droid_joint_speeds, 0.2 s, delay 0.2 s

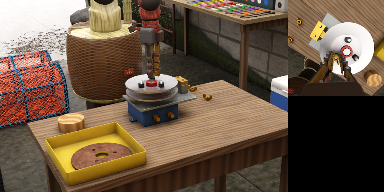R joints 19 23 27 85 0 44 -42, 615 -203 169, 1 -1 -100, 39 -92 1, 18. Torso joints 265. Base. Camera 1846 -1271 727, -71 59 -37, 65 76 -4

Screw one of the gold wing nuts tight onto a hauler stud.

[-0.02, 0.02, -0.01, -0.03, -0.03, 0.06, 2.09, 1.00, 0.000, 0.000, 0.000, 0.00]
